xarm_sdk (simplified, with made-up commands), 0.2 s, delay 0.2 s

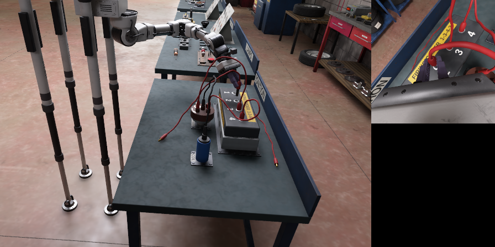R 805 -213 984, 50 -51 -70, -71 -70 0, 18. Base. Camera 567 -1422 1502, 1 85 -53, 100 3 6
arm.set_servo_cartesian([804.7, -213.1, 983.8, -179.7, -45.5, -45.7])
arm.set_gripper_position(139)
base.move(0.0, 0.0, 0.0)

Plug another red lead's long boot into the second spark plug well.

arm.set_servo_cartesian([807.3, -215.9, 979.0, -179.6, -45.6, -45.7])
arm.set_gripper_position(0)
base.move(-0.1, -0.2, 0.0)
